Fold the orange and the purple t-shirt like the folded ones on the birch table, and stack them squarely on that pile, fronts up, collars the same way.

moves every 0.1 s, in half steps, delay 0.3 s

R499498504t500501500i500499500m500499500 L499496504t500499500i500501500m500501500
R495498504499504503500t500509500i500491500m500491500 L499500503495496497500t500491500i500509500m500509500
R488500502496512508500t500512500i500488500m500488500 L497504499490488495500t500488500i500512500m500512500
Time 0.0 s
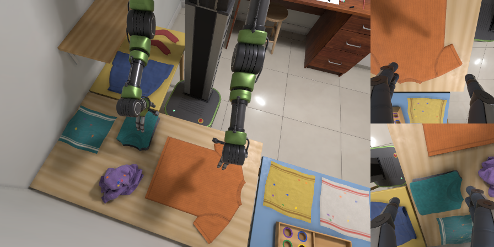C566 R452719361500600500463500407126t500425646i512574647m488574647e456634426 L551719316500600500537500593126t500575645i512426647m488426647e556629379

R482500502493518511500t500511500i500489500m500489500 L495508497485482492500t500489500i500511500m500511500
R477500501492524513500t500510499i500490499m500490499 L494508496480478492500t500489500i500511500m500511500
R473498502492526513500t500511500i500489500m500489500 L494508496478476490500t500489500i500511500m500511500
R474498504492526513500t500511500i500489500m500489500 L494508496478476490500t500489500i500511500m500511500
R475496506492526513500t500512500i500488500m500488500 L495506497478474490500t500489500i500511500m500511500
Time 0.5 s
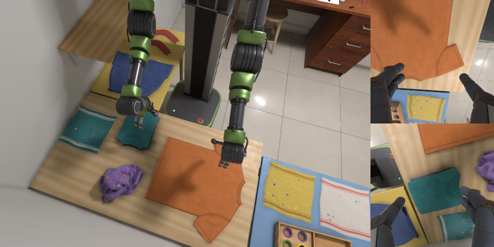C566 R450719360496600498456496410106t500438646i512561647m488561647e455635427 L551720315503600495531504595107t500563646i512439647m488439647e556631381

R475496508492528513500t500511500i500489500m500489500 L494504500478472490500t500489500i500511500m500511500
R473494509492530513500t500511500i500489500m500489500 L494502502479470492500t500489500i500511500m500511500
R474494510492532513500t500511500i500488500m500488500 L495500504477470493500t500489500i500511500m500511500
R474492510492532513500t500512500i500488500m500488500 L496498508477468493500t500489500i500512500m500512500
R475492514492534513500t500512500i500488500m500488500 L495496510477468495500t500488500i500512500m500512500
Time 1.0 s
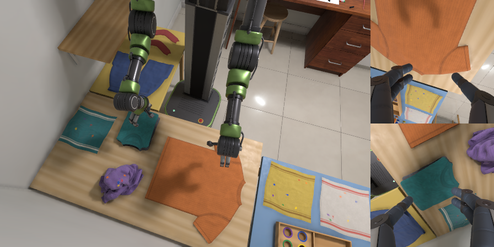C566 R445719361485599494440486421072t500455646i512544647m488544647e455639433 L550722313513597480513518598074t500546646i512455647m488455647e555636388

R475488514492534513500t500503499i500497499m500497499 L496494514477466495500t500498500i500501500m500501500
R476488518491534511500t500511497i500491498m500491498 L497494516478466497500t500492498i500506499m500506499
R476486518489536512500t500503499i500498499m500498499 L496490520478464497500t500495500i500505500m500505500
R478486522490536509500t500511498i500492499m500492499 L497488522479464499500t500491498i500507499m500507499
R480484523490538509500t500499501i500499501m500499501 L496486527479462500500t500485496i500512497m500512497
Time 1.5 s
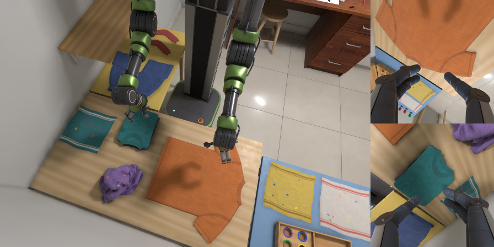C566 R439717363474596494425475439045t500468645i512530646m488530646e455643439 L550721314524592469491534594048t500533646i512468647m488468647e555642396

R481482525490538509500t500505500i500496500m500496500 L497486530479462500500t500497499i500503499m500503499
R484482528490540507500t500496502i500502501m500502501 L496486533480460502500t500505502i500498501m500498501
R484480528490540507500t500497501 L495484537480460502500t500508503
R487480531491540505500 L494480540482460504500
R487478531491540505500 L495480544483460506500
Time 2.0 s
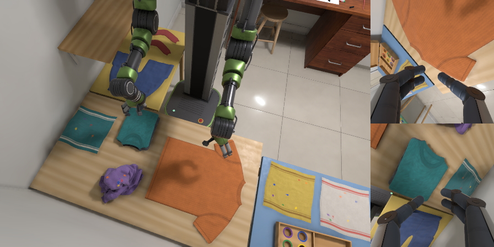C566 R434714367465594495413466464031t500476644i512524646m488524646e455647447 L549719319534587463467548582026t500521643i512478645m488478645e556648407

R490478533490540503500 L494478546483458507500
R492478534490540503500 L495478550484458509500
R495476535490540501500 L494476552485458511500
R497474537492540501500 L492476555487460511500
R498474539491540499500 L493474557487460513500
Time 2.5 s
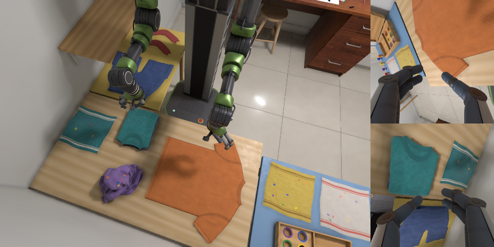C566 R431710373461592500408461493036t500472645i512526647m488526647e456651456 L548715327542583464443555561036t500527646i512474647m488474647e558652419

R500472538491540499500 L492472559489460512500
R502474539491540499500 L490472560490458514500
R504472539491540497500 L489470563490460516500
R506472538490540495500 L489470563491460518500
R508470537490540495500 L489468564493460519500
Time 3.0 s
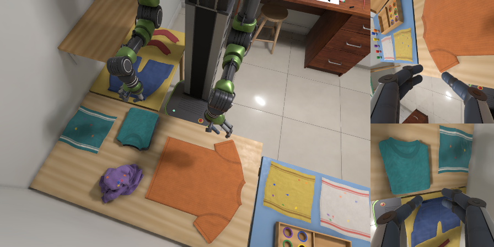C566 R431704381462592505410462523036t500472645i512526647m488526647e457653465 L547710339545584469424554535036t500527646i512474647m488474647e561655431

R510470537490540495500 L487468565495460518500
R512468536491538492500 L485468566495462518500
R514468536491536490500 L484466566496464520500
R515468535491536490500 L483464564497464522500
R515468535491536490500 L483462564499466521500
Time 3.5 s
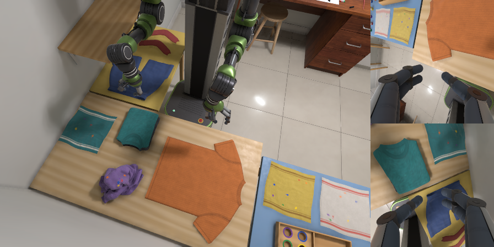C566 R433698389468594509420468551036t500472645i512526647m488526647e459655474 L544703352542588478411545507036t500527646i512474647m488474647e565656444

R517468534491534490500 L483462564501466523500
R517466532490534489500 L481460565501468523500
R519466532490532489500 L480460563501468523500
R520466529490532489500 L480458561503470522500
R521466531492530488500 L481458559503472522500
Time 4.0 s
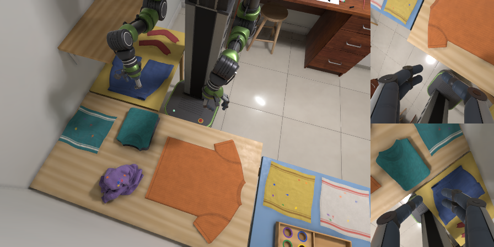C566 R436692396477597509434478572036t500472645i512526647m488526647e462656482 L540696366532594486406530483036t500527646i512474647m488474647e569655455

R522466529492528488500 L481456559504474524500
R521466527492528488500 L481456559505474523500
R521466525491526486500 L480456557505474523500
R521466525491526486500 L482456554505476522500
R520466523491524486500 L483456552507478521500
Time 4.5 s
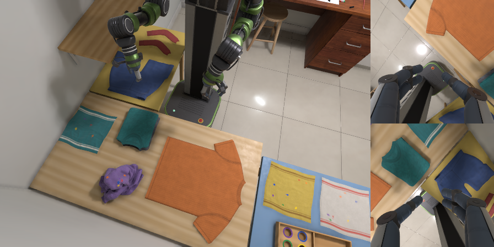C566 R440684402488599507451488586036t500472645i512526647m488526647e464656490 L535687379518598493408514463036t500527646i512474647m488474647e574653465

R520466523492522488500 L482456550507480521500
R516474518493518492500 L487464538506484517500
R510484511496510495500 L493480523
L497492509
hold
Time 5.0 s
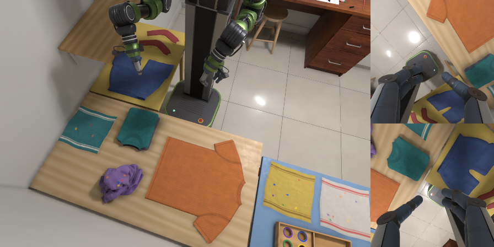C566 R445677406499600501467498594036t500472645i512526647m488526647e466655496 L531678390503600499414502448036t500527646i512474647m488474647e578650473

hold
hold
B501501500
B505505501
B513513503
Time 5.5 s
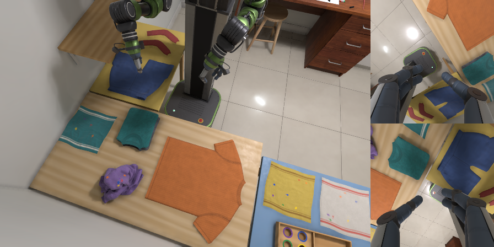C566 R446676407500600500470500595036t500472645i512526647m488526647e467655498 L530676392500600500416500446036t500527646i512474647m488474647e580649475

B523522506
B532530508
B539537509
B544542510
B547546511
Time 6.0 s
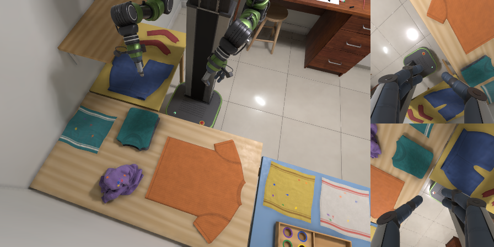C566 R449676400500600500469501595036t500472645i512526647m488526647e470655491 L534675386500600499416500445036t500527646i512474647m488474647e582649469

B548547511
B547546511
B544544511
B540540510
B535534509
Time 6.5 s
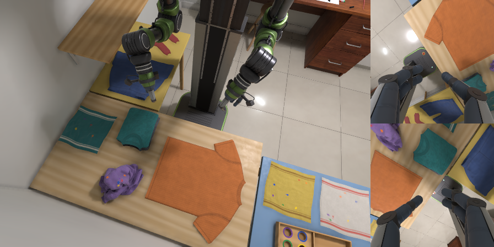C566 R466676365500600500465500594036t500472645i512526647m488526647e481655460 L550676354500600500419500442036t500527646i512474647m488474647e595649442

B529526507
B520519505
B510510502
hold
hold
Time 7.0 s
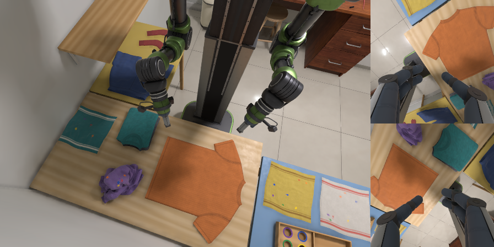C566 R480676339500600501462499593036t500472645i512526647m488526647e493655433 L565676330500600501420500439036t500527646i512474647m488474647e607649419

hold
hold
hold
hold
hold
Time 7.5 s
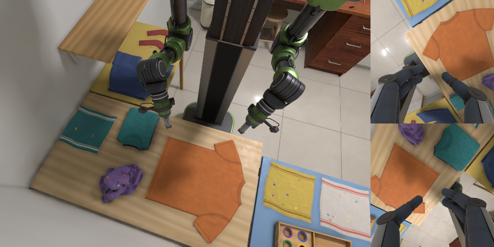C566 R480676339500600500462500592036t500472645i512526647m488526647e495655430 L565676331500600500421500439036t500527646i512474647m488474647e609649416

hold
hold
hold
R499502502 L500502502
R500510500e500510500 L500510500e500510500
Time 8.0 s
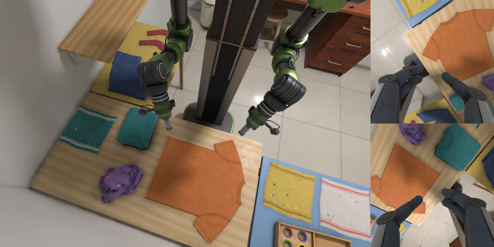C566 R481676337500600500462500592036t500472645i512526647m488526647e494655430 L566676329500600500421500439036t500527646i512474647m488474647e608649416

R502520500e500522500 L500520500e500522500
R502532501e500536500 L500532502e500536500
R500542502e500546500 L500542502e500546500
R500554502e500550502 L500554502e500550502
R500564502e501552504 L500564502e501550504
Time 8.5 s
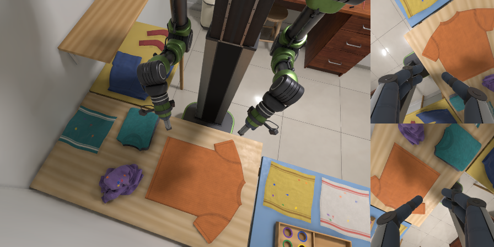C566 R480678338500600500462500592036t500472645i512526647m488526647e494656430 L566678329500600500421500439036t500527646i512474647m488474647e608651416

R500564502e501552506 L500564502e501550504
R500558502e501552504 L500558502e500552502
R500552502e500552500 L500554502e500552500
R500548502e500552498 L500550502e500554498
R500550502e500554498 L500550502e500554498
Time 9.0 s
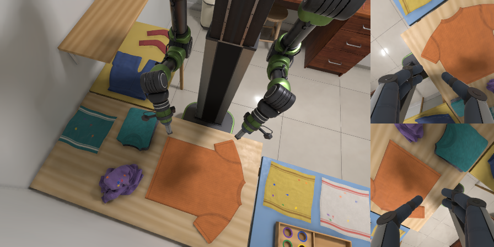C566 R481691338500600500462500592036t500472645i512526647m488526647e495666431 L566691330500600500421500439036t500527646i512474647m488474647e609661417

R500552502e500554500 L500552500e500554498
R500552502e500554500 L500550500e500554498
R500552502e500552500 L500552500e500554500
R500554500e500552500 L500554502e500552500
R500552500e500552500 L500552502e500552500
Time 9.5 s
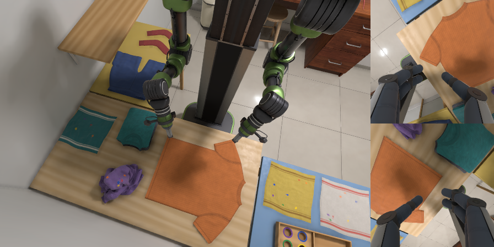C566 R481702338500600500462500592036t500472645i512526647m488526647e495678431 L566702329500600500421500439036t500527646i512474647m488474647e609672417

R500550502e500552498 L500550502e500552500
R500548502e500552498 L500548502e500552500
R500550502e500552500 L500550502e500552500
R500552502e500552500 L500552502e500552500
R500554500e500552500 L500554502e500552500
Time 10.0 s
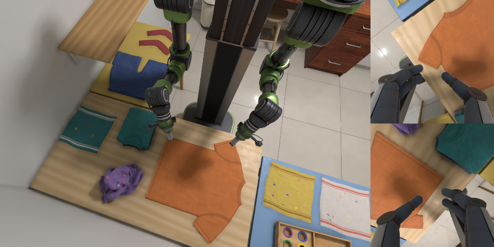C566 R481713338500600500462500592036t500472645i512526647m488526647e495689431 L566713329500600500421500439036t500527646i512474647m488474647e609683417

R500550502e500552500 L500552502e500552500
R500548500e500552498 L500550500e500552498
R500548502e500552498 L500548500e500552498
R500552502e500552500 L500550500e500552500
R500550502e500552500 L500548502e500552500
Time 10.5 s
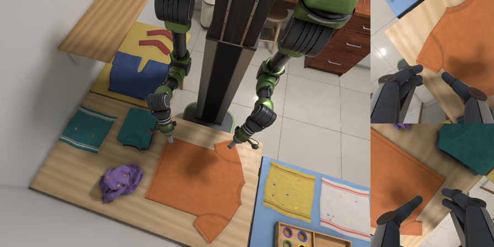C566 R481724338500600500462500592036t500472645i512526647m488526647e495700431 L566724330500600500421500439036t500527646i512474647m488474647e609694417

R500542502e499552496 L500542502e500554498
R500530500e499546494 L500532502e497546497
R500518500e499530494 Le497532497
L500508500
hold
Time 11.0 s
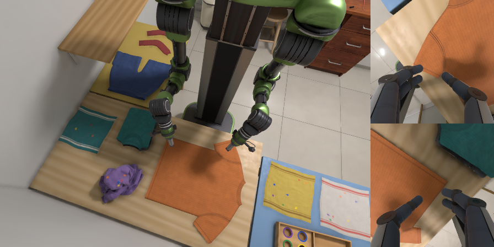C566 R481734338500600500462500592036t500472645i512526647m488526647e495711431 L566734330500600500421500439036t500527646i512474647m488474647e609705416

hold
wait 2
R501506504 L502506508
R501512506500498500500 L503510514500498500500
R502520510500496500500 L503518522
R503526512 L504522526500496500500
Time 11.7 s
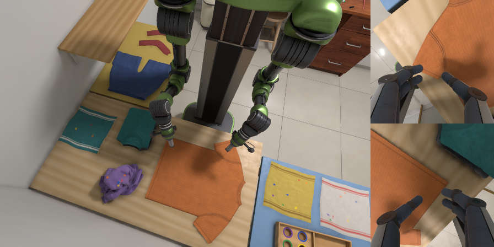C566 R480736338500600500462500592036t500472645i512526647m488526647e494715430 L565736329500600500421500439036t500527646i512474647m488474647e608709416

R503532514500494500500 L503528530500494500500
R503536514 L503532532500494500500
R503538514498494500500 L503536532500494500500
R503542514500494500500 L503540530498494500500
R501544512498492500500 L504542526498494500500
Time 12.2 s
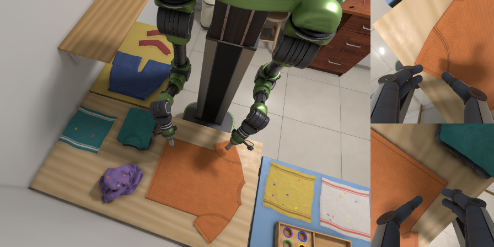C566 R481740339500600500460500592036t500472645i512526647m488526647e495714433 L566740333500600500422500438036t500527646i512474647m488474647e612707421

R500546510500492500500 L503546522500494500500
R499546506500494500500 L502546516500494500500
R500544502500494500500 L500546510500494500500
R500542502 L501544506
R500540502 L500542502
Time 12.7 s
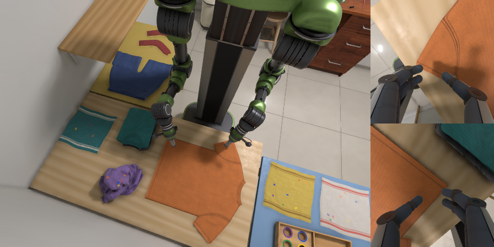C566 R481749342500600500455500589036t500472645i512526647m488526647e497713438 L567748339500600500425500434036t500527646i512474647m488474647e618702428

R500536502 L500540502500498500500
R500534500 L500536500
R500528500 L500530502
R500522500 L500524500
hold
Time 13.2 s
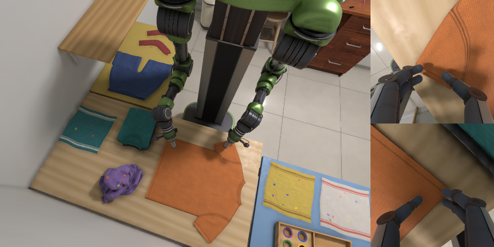C566 R481758342500600500453500588036t500472645i512526647m488526647e498713439 L567758341500600500427500432036t500527646i512474647m488474647e620701429

hold
hold
R500500500
hold
hold
